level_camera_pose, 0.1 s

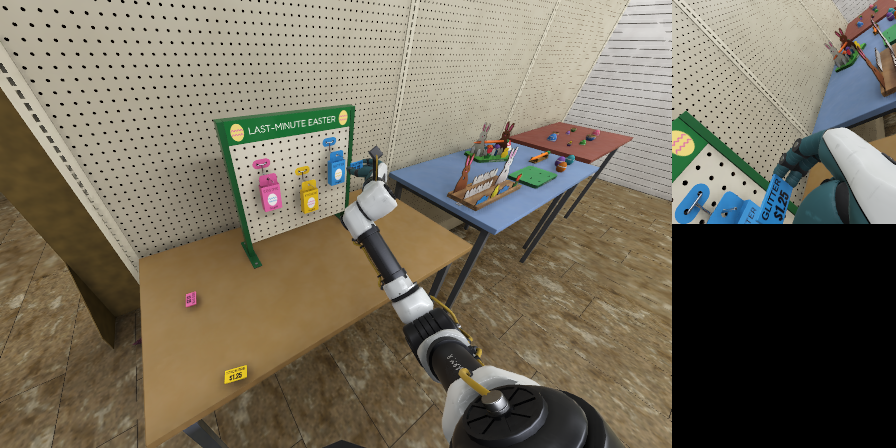R 77 307 703, -57 16 81, 81 -3 58, 44, tips 15 15 124, 24 74 125, 6 74 125, -10 43 56, -22 41 51. Base. Head -34 34. Camera 1438, 2 60 80, 100 -3 0
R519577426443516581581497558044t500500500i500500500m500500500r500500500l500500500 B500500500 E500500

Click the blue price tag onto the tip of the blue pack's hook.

R514574429445509583583500555029t500512498i500495499m500494499l501500501
